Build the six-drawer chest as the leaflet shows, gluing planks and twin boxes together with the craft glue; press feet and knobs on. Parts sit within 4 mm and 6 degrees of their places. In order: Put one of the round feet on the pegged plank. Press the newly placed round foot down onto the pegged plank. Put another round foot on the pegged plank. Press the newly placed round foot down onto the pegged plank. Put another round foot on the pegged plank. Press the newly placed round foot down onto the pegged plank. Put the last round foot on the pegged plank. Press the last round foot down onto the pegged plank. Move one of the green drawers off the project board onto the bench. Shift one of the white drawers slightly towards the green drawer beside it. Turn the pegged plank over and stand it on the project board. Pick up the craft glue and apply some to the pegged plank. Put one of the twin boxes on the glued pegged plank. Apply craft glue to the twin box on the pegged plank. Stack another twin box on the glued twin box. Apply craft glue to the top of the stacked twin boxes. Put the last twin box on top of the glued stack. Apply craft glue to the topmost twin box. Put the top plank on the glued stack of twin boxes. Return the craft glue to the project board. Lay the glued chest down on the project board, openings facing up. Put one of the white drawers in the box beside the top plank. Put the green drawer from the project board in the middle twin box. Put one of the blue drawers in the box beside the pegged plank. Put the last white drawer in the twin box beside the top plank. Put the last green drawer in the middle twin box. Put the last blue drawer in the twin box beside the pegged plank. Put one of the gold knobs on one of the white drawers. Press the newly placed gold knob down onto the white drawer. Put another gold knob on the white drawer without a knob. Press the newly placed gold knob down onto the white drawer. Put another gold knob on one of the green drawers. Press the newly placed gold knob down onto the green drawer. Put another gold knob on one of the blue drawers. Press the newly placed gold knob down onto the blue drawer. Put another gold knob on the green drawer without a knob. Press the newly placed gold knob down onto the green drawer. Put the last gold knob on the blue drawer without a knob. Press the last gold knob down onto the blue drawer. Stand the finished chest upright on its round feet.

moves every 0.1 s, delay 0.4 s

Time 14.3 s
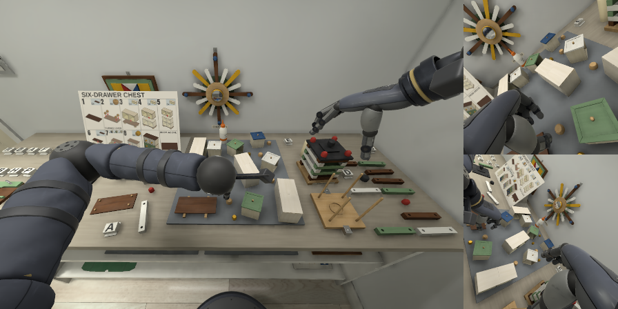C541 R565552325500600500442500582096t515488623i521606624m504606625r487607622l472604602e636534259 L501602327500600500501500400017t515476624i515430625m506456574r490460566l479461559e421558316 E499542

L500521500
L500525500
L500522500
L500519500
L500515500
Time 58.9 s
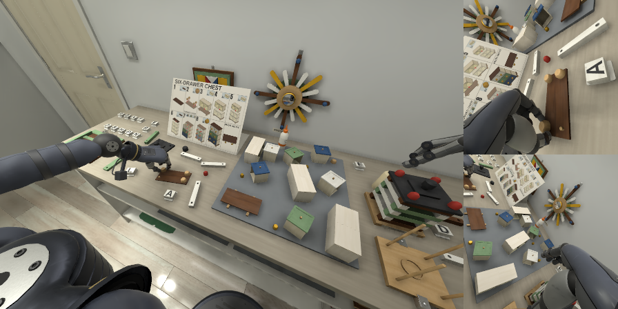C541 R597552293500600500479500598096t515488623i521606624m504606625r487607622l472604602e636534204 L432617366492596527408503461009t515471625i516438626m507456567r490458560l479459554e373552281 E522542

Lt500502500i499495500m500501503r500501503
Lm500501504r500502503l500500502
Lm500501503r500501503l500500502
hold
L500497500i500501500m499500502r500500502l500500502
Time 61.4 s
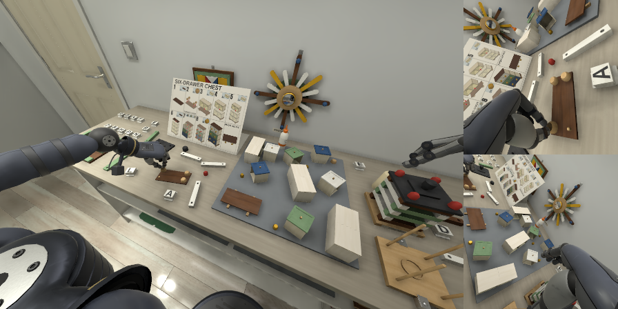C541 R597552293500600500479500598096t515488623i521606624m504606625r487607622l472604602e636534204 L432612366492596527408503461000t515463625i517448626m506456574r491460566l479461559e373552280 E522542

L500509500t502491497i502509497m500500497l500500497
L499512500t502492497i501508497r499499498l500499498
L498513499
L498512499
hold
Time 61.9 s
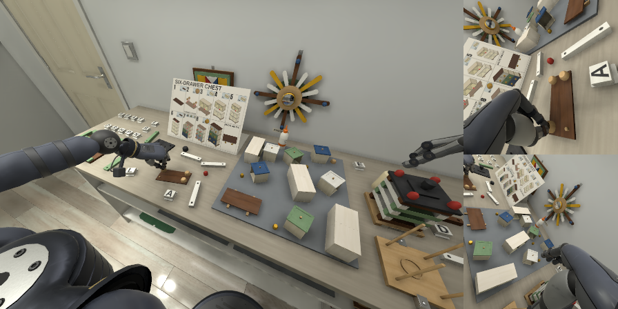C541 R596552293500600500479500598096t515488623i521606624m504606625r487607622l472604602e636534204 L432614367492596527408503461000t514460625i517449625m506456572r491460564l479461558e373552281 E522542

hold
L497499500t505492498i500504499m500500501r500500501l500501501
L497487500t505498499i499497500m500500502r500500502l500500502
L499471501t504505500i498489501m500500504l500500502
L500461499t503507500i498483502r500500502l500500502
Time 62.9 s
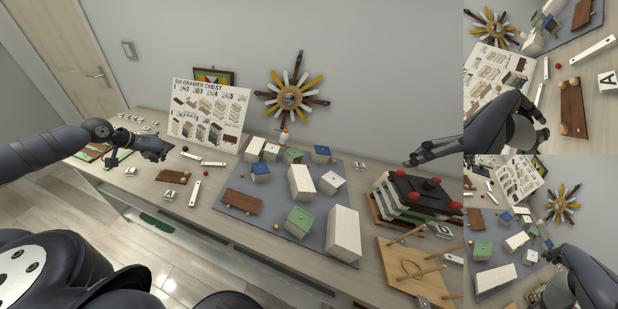C541 R597552293500600500479500598096t515488623i521606624m504606625r487607622l472604602e636534204 L432602366492596527408503461003t515466624i516440626m506456574r490459564l478460558e373551279 E522542

hold
hold
L504498500500500499500e499504503
L512494500499500498500e501505507
L523487499497500496500e503503513
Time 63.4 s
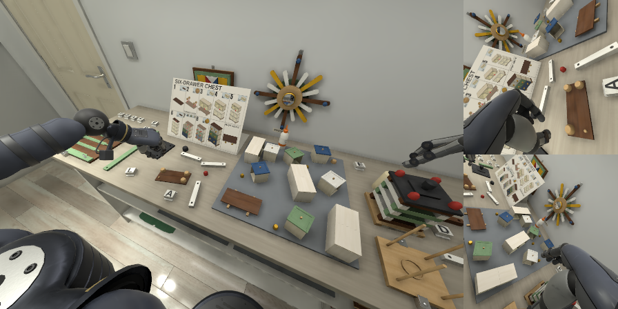C541 R597552293500600500479500598096t515488623i521606624m504606625r487607622l472604602e636534204 L432598366492596527408503461006t515468624i516438625m506456574r490460566l479461560e373551279 E522542

L534481498495500494500e505503519
L543473495493500492500e508502524
L548466491492500492500e510499529
L549461487491499494500
L548458483491499496500
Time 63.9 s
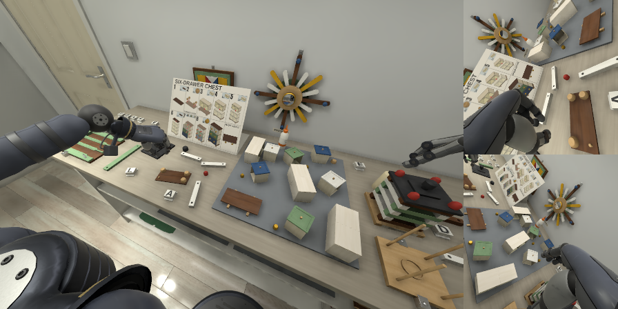C541 R597552293500600500479500598096t515488623i521606624m504606625r487607622l472604602e636534204 L438595366495597525408505461006t515468624i516438625m506456574r490460566l479461560e374552282 E522542

Re500501500 L546457479492498498500e516484531
L540457476493497500500e516477526
L536456472494495502500e517472524
L529462473496494503500e516473519
L521471477497494503500e513477513
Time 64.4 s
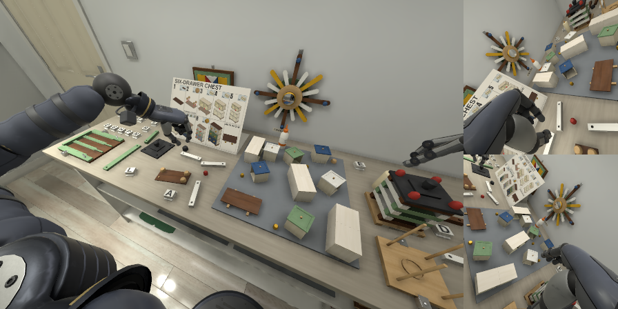C541 R596552293500600500479500598096t515488623i521606624m504606625r487607622l472604602e636534204 L465574359507599509409510459006t515468624i516438625m506456574r490460566l479461560e379551297 E522542

L514477481498495503500e510479508
L509484486499496502500e508484505
L505490492e504491502
L502496496500499500500
hold
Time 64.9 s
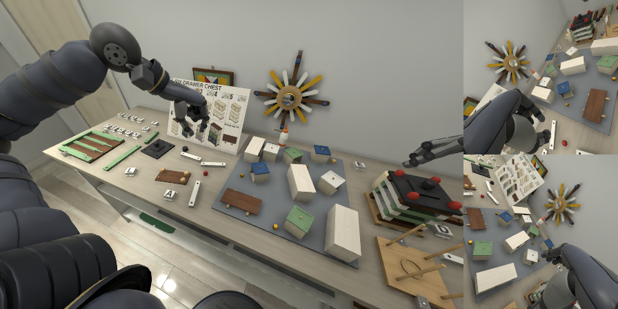C541 R596552293500600500479500598096t515488623i521606624m504606625r487607622l472604602e636535204 L480555345501600501413502450006t515468624i516438625m506456574r490460566l479461560e388539308 E522542

hold
R501500499500501500500
R501500497
hold
hold
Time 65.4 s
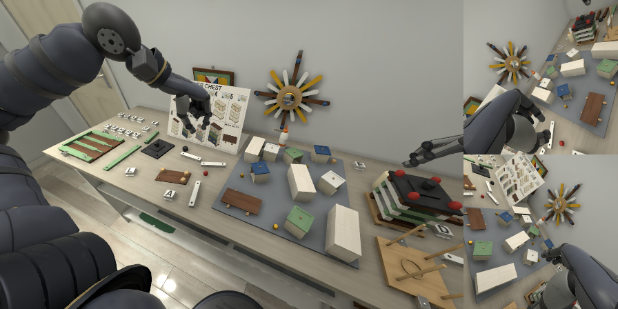C541 R597552293500600500479500598096t515488623i521606624m504606625r487607622l472604602e636535204 L482552342500600501415500447006t515468624i516438625m506456574r490460566l479461560e390534309 E522542

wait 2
Ri499500500m500493500r500499500
Ri497500500m500467494r500480501l501492504
Ri495500500m501445473r501448487l503463506
Ri495500500m502450457r502438457l507439486
Rm502473461r502459447l506447460
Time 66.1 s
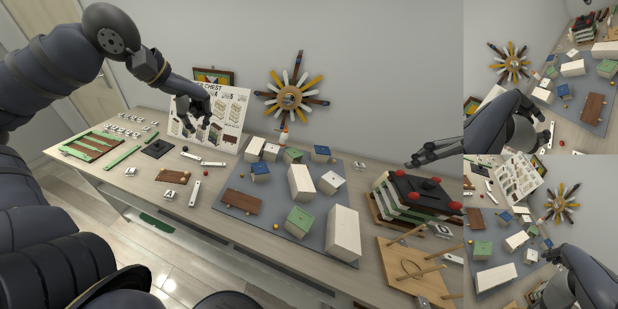C541 R597552293500600500480500598096t515488623i521606624m504606625r487607622l472604602e636535204 L482552342500600500415501447006t515468624i516438625m506456574r490460566l479461560e390534309 E522542

Rr502486461l505474456
Rm500498493r501499488l500496474
Rm500499495r500500498l500500492
Rr500500498
Rm500500497r500500498l501500498
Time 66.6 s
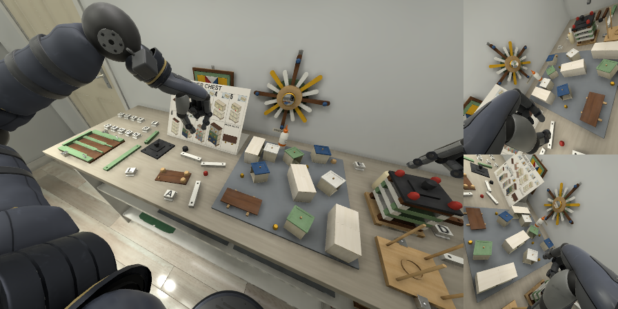C541 R597552293500600500480500598072t515488623i515605624m506545582r489540575l479539579e636535204 L482552342500600500415501447006t515468624i516438625m506456574r490460566l479461560e390534309 E522542

Rr500500498
Rr500500498l500500498
R500497500l500500498 L500498500
R500492500e500490499 L500492500e501491501
R500484500e500482499 L500484500e500482500
R500477499e500477499 L500477500e500476500
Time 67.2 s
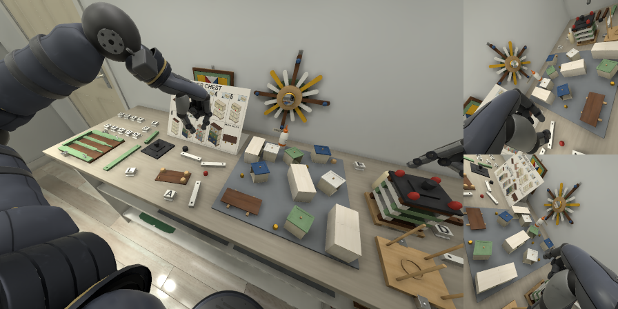C541 R597552293500600500480500598072t515488623i515605624m506544575r490540568l479538562e636535204 L482552342500600500415501447006t515468624i516438625m506456574r490460566l479461560e390534309 E522542

R500473499e499475501 L499473499e501475501
R500471500e499474502 L500471500e502474501
R500475500e500477501 L500476500e501477501
R500478500e500478500 L500478500e501478501
R500481500e500479499 L500481500e500479500
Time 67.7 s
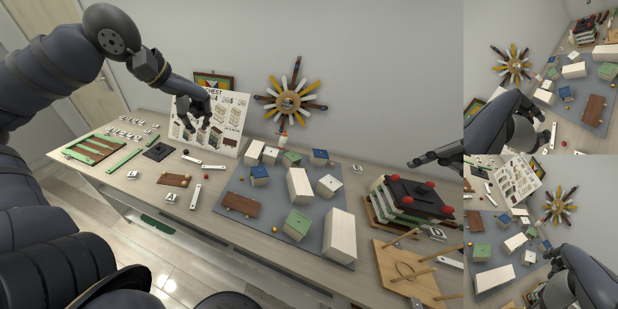C541 R597552293500600500480500598072t515488623i515605624m506544575r490540566l479538560e636535204 L482552342500600500415500447006t515468624i516438625m506456574r490460566l479461560e390534310 E522542

R500487500e500483498 L500487500e499482499
hold
hold
L500500500
hold
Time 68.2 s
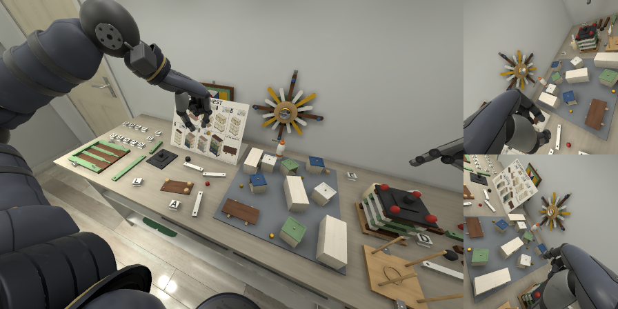C541 R597551293500600500480500598072t515488623i515605624m506544575r490540566l479538560e636534204 L482550342500600500415500447006t515468624i516438625m506456574r490460566l479461560e390534310 E522542

hold
hold
hold
hold
hold
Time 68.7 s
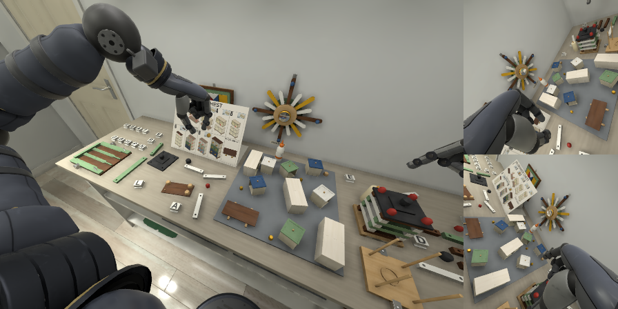C541 R597552293500600500480500598072t515488623i515605624m506544575r490540566l479538560e636535203 L482552342500600500415500447006t515468624i516438625m506456574r490460566l479461560e390534309 E522542

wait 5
R502508510500502499500t500506502i500488502
R504517521500504498500t500512502i500483502
R505527532499506497500t500511501i500485501
R507533540500508497500t500511500i500489500
R508537545500509496500t500509499i500489500
R508538546500509496500t500510500i500489500e497493537
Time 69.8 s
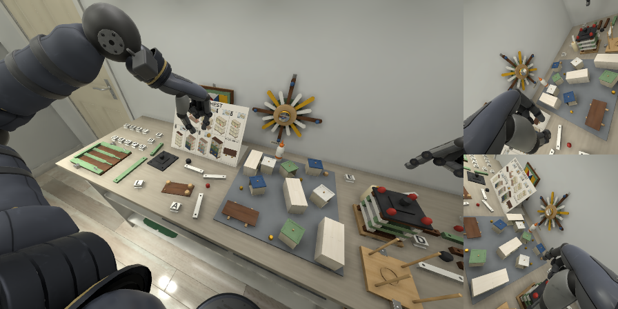C541 R598554296501600500482500598065t515491624i515598625m506544575r490540566l479538560e636535205 L482552342500600501415501447006t515468624i516438625m506456574r490460566l479461560e390534310 E522542

R508539546500509496500t500511500i500488500e495493539
R508538546501510495500t500511500i500495500
R508538546501510495500t500510500i500494500
R508539546500509496500t500509500
R509539546500509496500t500507499i501487498m500500499r500500499l500501498
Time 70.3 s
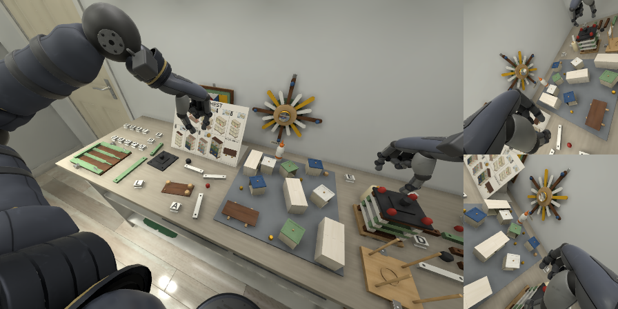C541 R602573317507600498496503600038t515508625i515578626m506544575r490540566l479538560e636532220 L482552342500600501415501447006t515468624i516438625m506456574r490460566l479461560e390534309 E522542

R509539546501509495500t500501500i500499500m501500500r500501500l500501499e483509546
R508538546501509495500t500501500e479511547
R508537546501509496500m500500501r500500501e476515547
R508538546501510496500
R509538546501510495500
